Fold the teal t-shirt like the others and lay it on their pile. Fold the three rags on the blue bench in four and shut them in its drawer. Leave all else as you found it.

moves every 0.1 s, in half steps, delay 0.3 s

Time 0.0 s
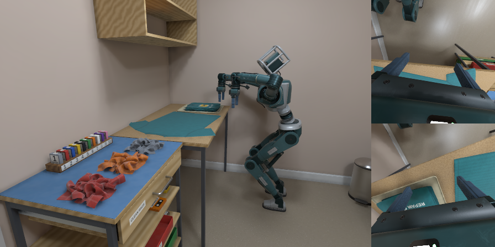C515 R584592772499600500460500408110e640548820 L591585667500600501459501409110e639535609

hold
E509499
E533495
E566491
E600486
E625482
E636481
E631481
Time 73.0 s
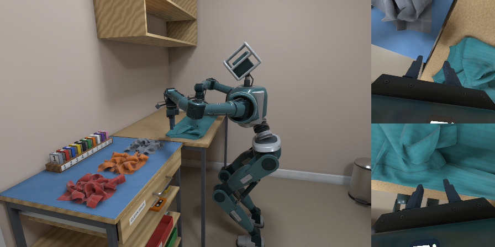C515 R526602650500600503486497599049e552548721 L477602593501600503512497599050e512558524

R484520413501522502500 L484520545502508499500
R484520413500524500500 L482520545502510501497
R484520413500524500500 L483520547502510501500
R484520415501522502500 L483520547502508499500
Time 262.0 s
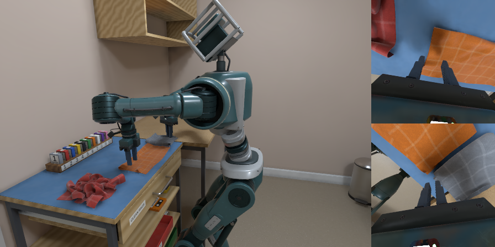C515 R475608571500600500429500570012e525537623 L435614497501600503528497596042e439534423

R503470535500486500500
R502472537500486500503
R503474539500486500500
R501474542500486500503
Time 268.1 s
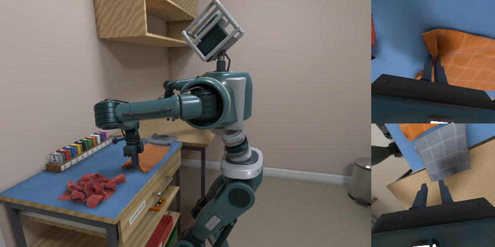C515 R476591598500600500411500545028e545532627 L438624501501600504529496596008e438540428

L501496502
hold
hold
L500500500500500500495
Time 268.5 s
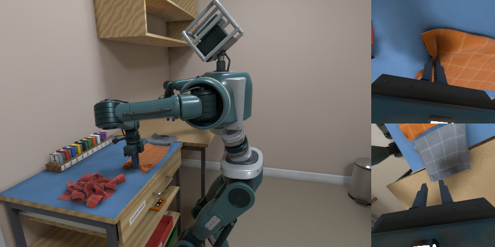C515 R476591598500600500411500545028e545532627 L438624501502600504529495596007e438540429

hold
hold
hold
hold
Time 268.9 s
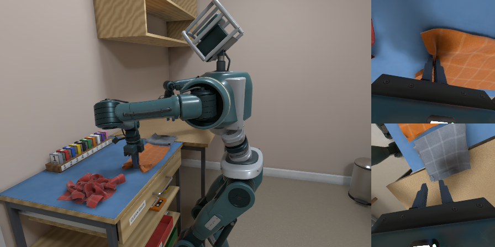C515 R476591598500600500411500545028e545532627 L438623501502600504529495596005e438540428

hold
L501492502
L502482506
L502470512498502501500
L504462518
L505456522496500501500
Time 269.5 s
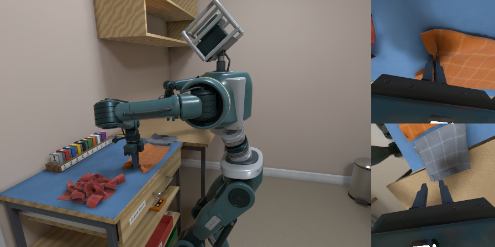C515 R476591598500600500411500545028e545532627 L438622502502600504529495596004e438540428

L508456525
L507456527496500501500
L508458529496500501500
L508462531496500501500
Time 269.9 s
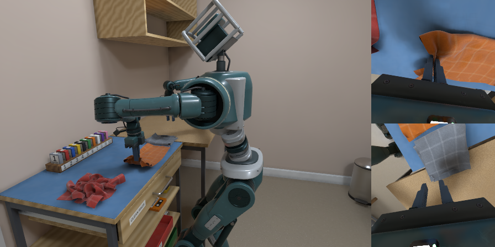C515 R476591598500600500411500545028e545532627 L439615505501600503529497596004e437536431

L509466535
L509466539498500501500e501478540
L510466541498500501500
L510468543
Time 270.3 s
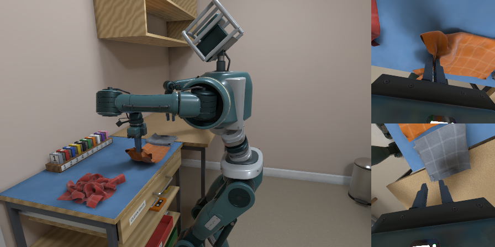C515 R476591598500600500411500545028e545532627 L441605512500600500529500596004e437532437

L511470545496500501500
L512474549
L512480549
L511488547498502501500
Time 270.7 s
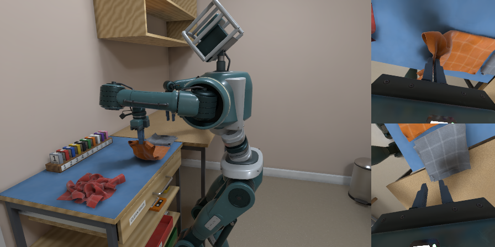C515 R476591598500600500411500545028e545532627 L443598521500600499529501596004e437528446

L511496547496502501500
L512506549496500501500e514500554
L512512549e516500554
L512518549496500501500e518510553
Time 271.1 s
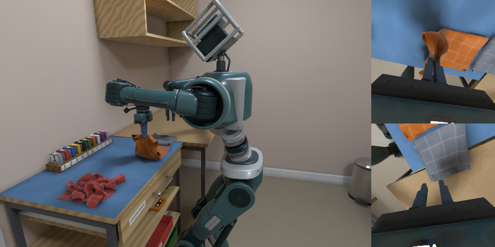C515 R476591598500600500411500545028e545532627 L446594531499600497530503595004e439527456

L512524549496500501500e520520559
L511528547496500501500e522518554
Re497496499 L511530545497500503500
L508530544497500503500
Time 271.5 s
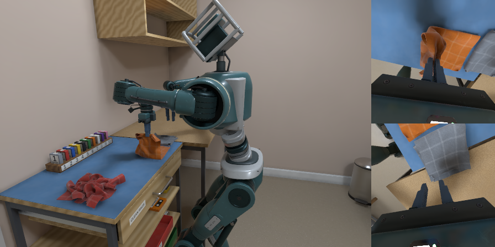C515 R476591598500600500411500545028e545532627 L448597540499600495529505595004e442528468

L509530541
L508536537498500501500
L508536535496500501500
L508536531
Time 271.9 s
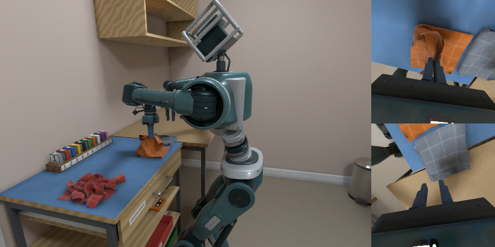C515 R476591598500600500411500545028e545531627 L451603551497600492529509595004e447532480

L507534527498500501500
L504528520498500501500
L503522514
L501510508
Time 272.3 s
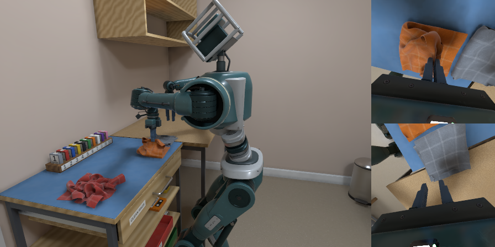C515 R476591598500600500411500545028e545531627 L453611558497599490529511595004e453538489

L501504504
hold
hold
L501506502502500499500
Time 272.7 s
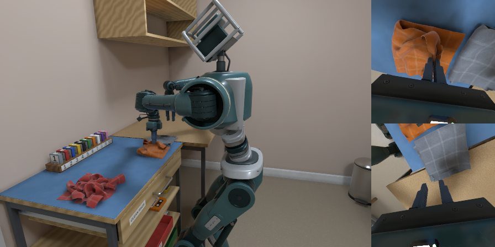C515 R476591598500600500411500545028e545531627 L453615560497599489529512595004e457542493

L502514506504500499500
L503518508504500499500
L501516510506500498500
L501516510506500498500
L501516508506500498500
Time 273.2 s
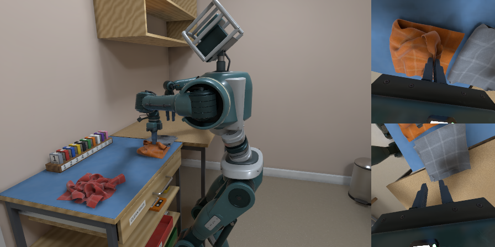C515 R476591598500600500411500545028e545531627 L454616561497599490529510595004e457543493

L501510504
hold
hold
L500500500500500500510
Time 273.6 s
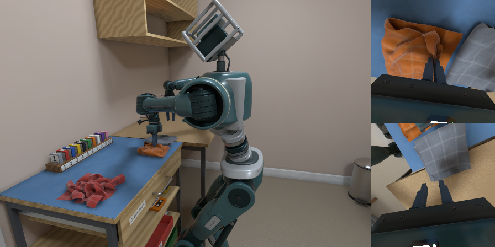C515 R476591598500600500411500545028e545531627 L454620563499600494529506595004e457545493

L501500502500500500504
L501500502500500500506
L501500504
L502500506500500500510
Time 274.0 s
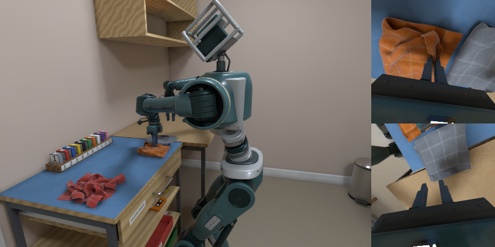C515 R476591598500600500411500545028e545531627 L454620563499600495529505595012e457545493

L504500513506500498500
L506498523512500498500
L508498535518498496500
L509496546520498496500
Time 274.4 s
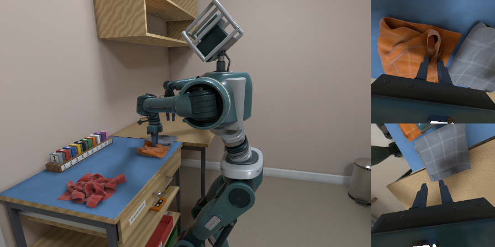C515 R476591598500600500411500545028e545531627 L454620564499600495529505595024e458546493

L508486544519500494500e505496509
L506474532515500495500e498486501
L500462513
L497454497500500500497
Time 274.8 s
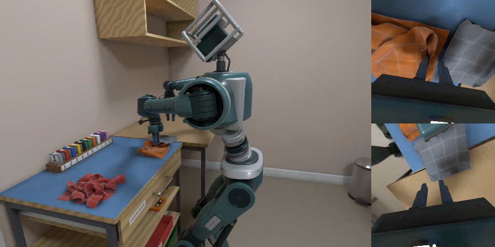C515 R476591598500600500411500545028e545531627 L456620571501600506528494596024e458547494

L493450485
L491452480496500501496
L488462477
L487476475496500501497
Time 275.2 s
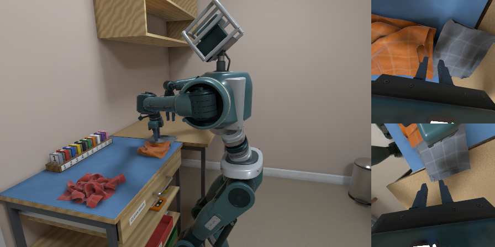C515 R476591598500600500411500545028e545531627 L456614575504599512528487595024e457543493

L486486471
L485490467496500501497
L479490463
L478492461e476486466
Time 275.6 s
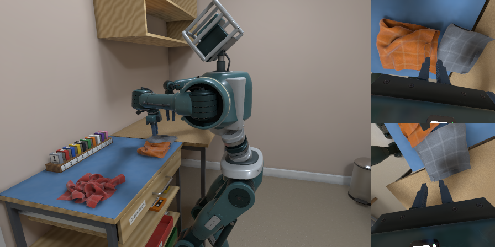C515 R476591598500600500411500545028e545531627 L454604570502599510528490595016e453538489

Re500498500 L478496459498500501500e478484465
L478498461496500499497
L482500466
L485498475
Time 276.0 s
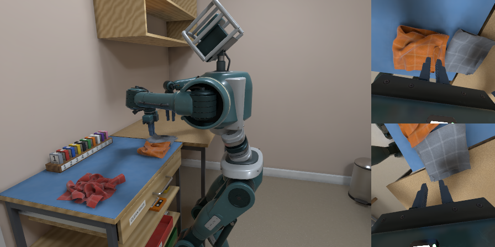C515 R476591598500600500411500545028e545531627 L450602562502600508528491596013e448536482

L494500487
L499500496
hold
hold
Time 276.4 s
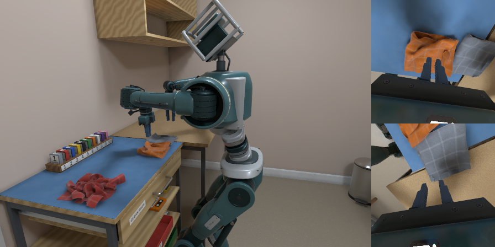C515 R476591598500600500411500545028e545531627 L446602555502600507528493596010e445534476

hold
B500503500
B500507500
B500513501
B499518501
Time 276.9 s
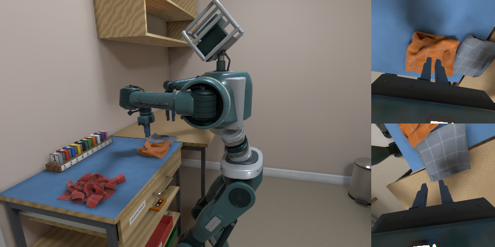C515 R476591598500600500411500545028e545531627 L446602555502600507528493596010e445534476

B499523502
B499527502
B500530502
B499533502
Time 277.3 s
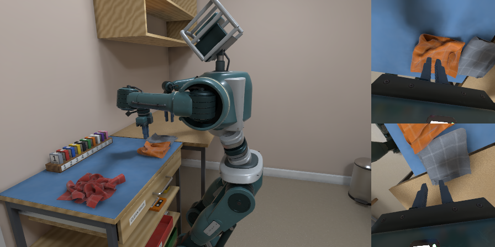C515 R474591592500600500411500545028e543531622 L444602549502600506528493596010e443534471

B499535502
B499537503
B499538503
B499538503
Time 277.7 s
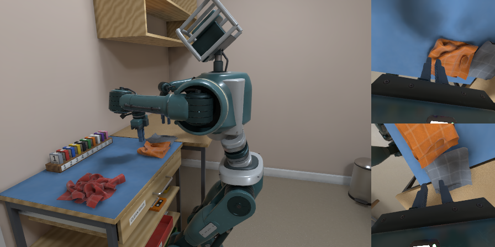C515 R470591581500600500410500545028e539531610 L440602538502600506528493596010e440534459

B499537502
B499535502
B499533502
B499530502
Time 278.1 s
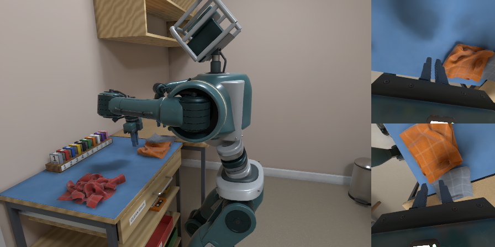C515 R464591563500600500410500544028e533531595 L435602519502600507527493596010e436534443

B499526502
B500522502
R501500502 B500517501
B500512501
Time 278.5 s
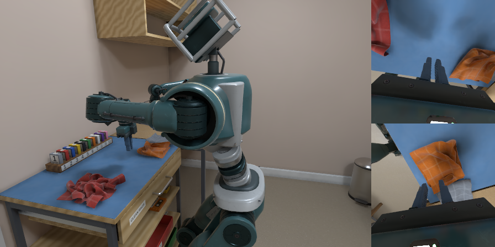C515 R460591549500600500410500543028e528531582 L431602506502600507526493596010e432534429

B500507501
hold
hold
hold
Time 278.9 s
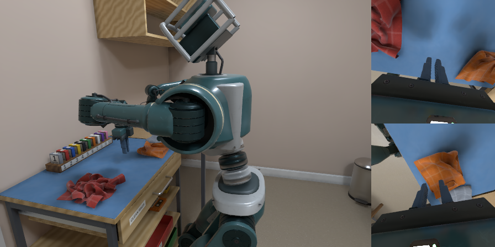C515 R457591543500600500410500543028e526531574 L428602499502600507526493596010e430534421

hold
hold
R498500494 L498498488500494500500
R497500489500498500503 L498498473500488500503
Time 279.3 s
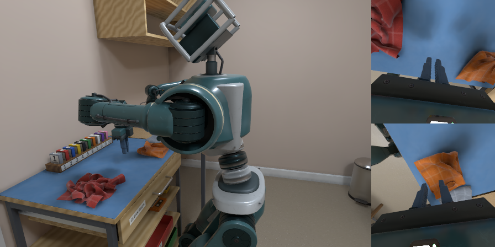C515 R457591543500600500410500543028e525531574 L428602499502600507526493596010e429534420

R496500478 L495496457500482500500
R494500473500498500500 L494494447498476499505
R491502469500498500500 L493492437498470499500
R490502467500496500500 L494492431498468499500e483484436
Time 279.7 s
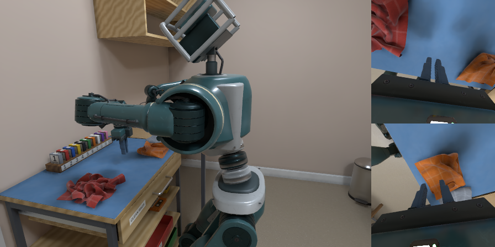C515 R457591541500600500409500542031e525531573 L428602495501600507520493598013e428534417

R490500466 L492492427498466499500e485480431
R491500465500496500500 L492492427498466499504e488484435
R491500465 L493494429498466499500e492488431
R491502465500496500500 L491494430498466499500e496486430
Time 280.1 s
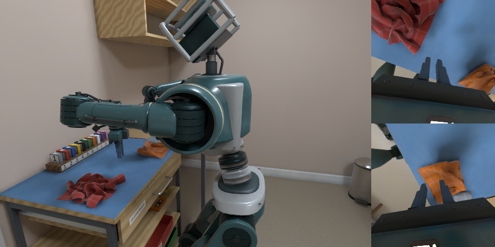C515 R455591534500600500408500540031e520531573 L426600482500600506499494600015e424531405

R490502466 L493492429498466499500e499486434
R490500466500496500500 L493490429498468499504e501488435
R491500465 L493492429498468499500e504490432
R492502467500496500503 L492494427498466499500e508494429
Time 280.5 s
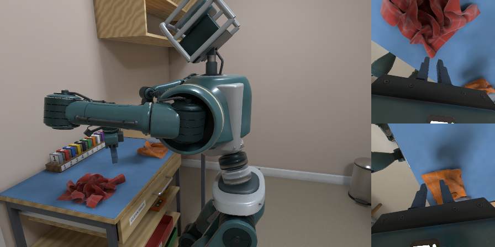C515 R453591527500600500407500538031e514530571 L424599466500600505473495596019e423528391

R490500467 L492494427498466499500e511490434
R490500466500496500500 L491492430498468499504
R491502465 L491492430498468499500
R491502465500498500500 L493492429498466499500
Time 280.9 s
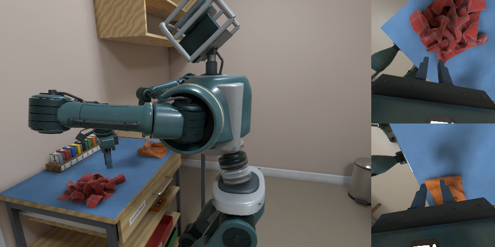C515 R451591520500600500407500536034e508529570 L423597451499600504451496587023e423526376

R491500465500496500500 L493492429499466498500
R490500466 L493494429499466498504
R490500467498496501500 L493494429498466499500
R492502467 L491492430498466499500e533496442
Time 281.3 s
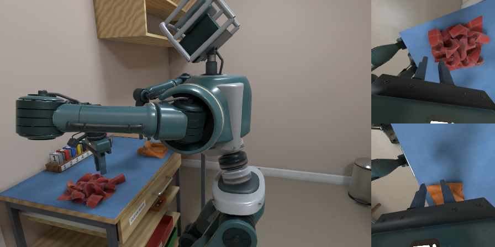C515 R449592513500600500406500534034e501529567 L421595436499600503431497572027e427525362

R491502465500498500500 L491492430498468499500e535496443
R490500466500496500500 L492492431498468499504e537502443
R490500467 L493494435498470499500e535504452
R494502473501498502500 L495494441498472499500
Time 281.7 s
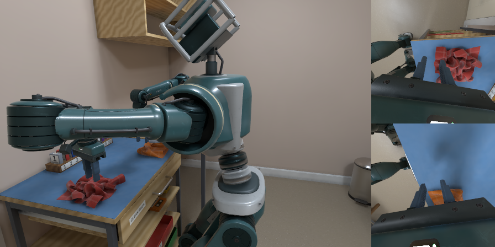C515 R448592505500600500405500532034e495529564 L419594421499600502415498553031e433525348

R496500478501498502500e481492485 L497496455499478498500
R495500485500498500500 L496496468500484500500
R497500490 L497498484
L498500494
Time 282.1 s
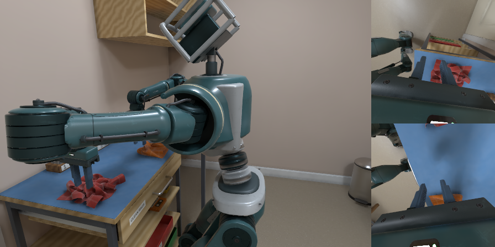C515 R446592500500600500405500530034e489529560 L418592409500600500407500536035e441526337

hold
hold
R495502489 L500504508
R487506479 L499508517
R479510465501500502500 L497512526
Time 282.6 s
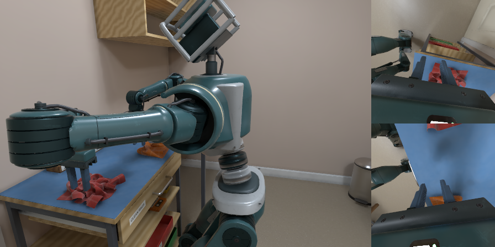C515 R445592497500600500404500529034e487528559 L417592404500600501404500529035e444526333

R475514453 L497516532
R471520446501500504500 L497522539
R470526442 L496528541
R470530442 L496532541
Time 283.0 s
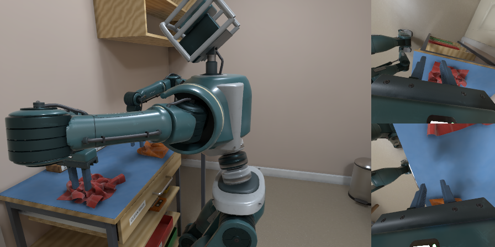C515 R444593494500600500404500529034e483528556 L417593406500600500404500529035e442526336

R471532444499500502500 L498534540499500502500
R472534448499500504500 L497536539
R473538452501500504500 L496538537501500502500
R476540455501500504500 L495538533e481510533
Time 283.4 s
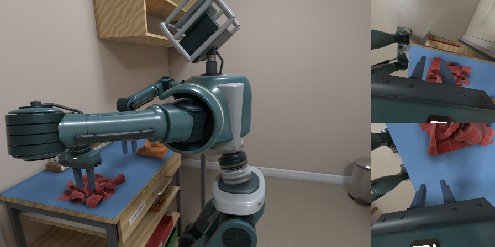C515 R437598481498600501404498529034e473531546 L416599416500600500404500529035e436527344

R480538462 L496536528
R485532471 L496530520501500502500
R490524480501500502500 L498522515
R495514489 L498510507
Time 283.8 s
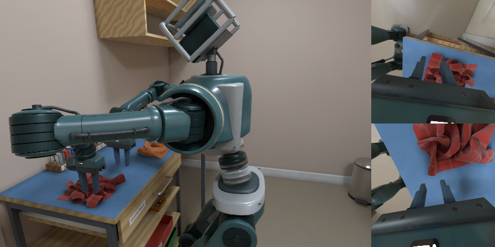C515 R431606471496600501404496529034e466536536 L416607423498600500404498529035e431530352

L499504502
R500500500 L500500500
hold
R502500499500498500503 L500500500
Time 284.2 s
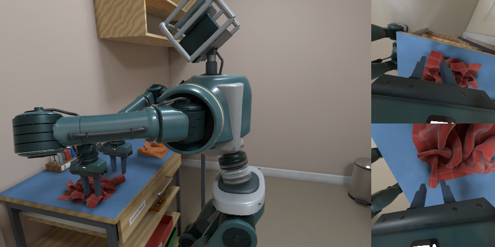C515 R429611466495600502405495529034e464539531 L415612427498600500404498529035e429532356

R514502498 L500504500
R526506496500500500500 L502508501
R522512497e501496502 L502514501
R510518499e500502500 L502518501
R502522499 L500524500
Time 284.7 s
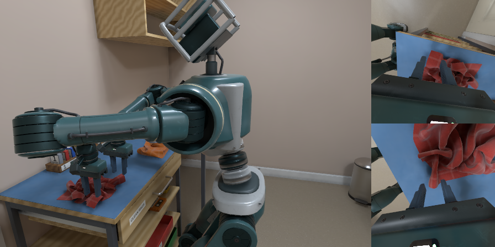C515 R429611466495600502404495529037e464539531 L415612427497600500404498529035e429532356

R500528500 L500528500
R500534500 L500534500
R500536500 L500536500
R500524500 L499524498
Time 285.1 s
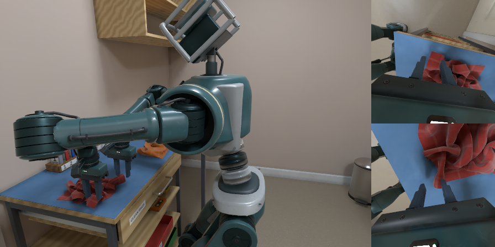C515 R433615466495600502404495529037e464540531 L416616427498600500404498529035e428534357

R500508500
L500500500
hold
hold
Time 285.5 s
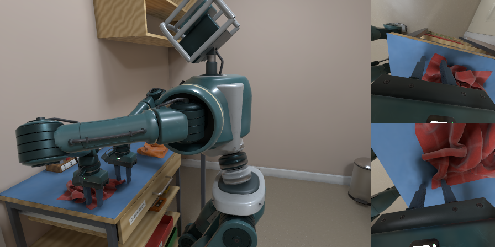C515 R433621466495600502404495529037e464544530 L416622427498600500404498529035e428537358

hold
L500502500
R500504500 L500504500
R500506500 L500508500
L500508500
L500508500
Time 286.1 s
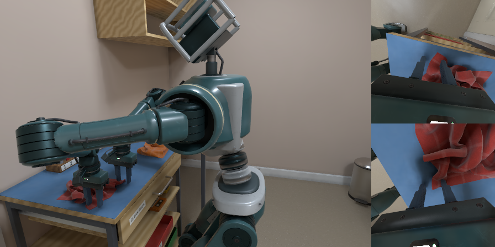C515 R433621466495600502404495529038e464544530 L416623427497600500404497529035e428538358

R500504500 L500508500
R500506500 L500508500500498500500
hold
R498504501
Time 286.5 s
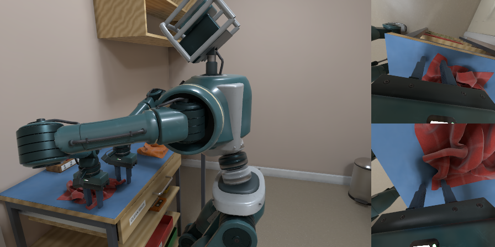C515 R433622466495600502404495529037e464544530 L416624427497600501404497529035e428538358

R498506501
hold
hold
hold
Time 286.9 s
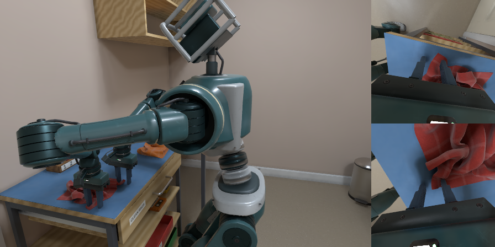C515 R433623466495600502404495529037e464545530 L416624427496600501404496528035e428538358

hold
hold
L499506498500502500500
L499506498501502502500
L500506500501500502500
L500506500
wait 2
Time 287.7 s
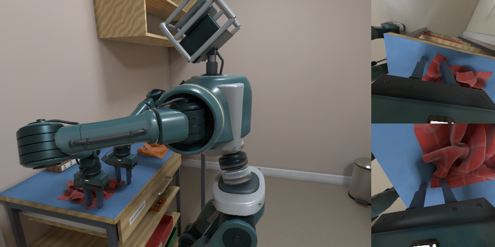C515 R433623466495600501404495529037e464545530 L415624427495600501404495529035e428538357

R498506501500500500496 L500508500500500500495
R496506501 L498508499
R495506504500500500493 L494506500500500500494
R493506504 L492506500
R495506504500500500494 L492506502501500502496
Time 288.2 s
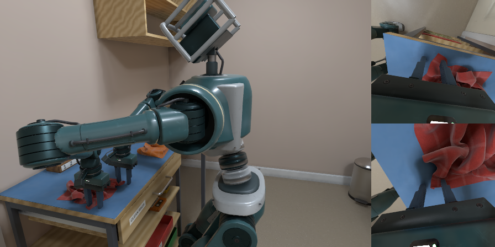C515 R433623466495600501404495529036e464545530 L416624427494600502404494529031e428538357

R495508504 L492506502
R497508503500500500495 L492508502501500502496
R495508504 L490508503501500504500
R497508503502500499495 L492506502501500504495
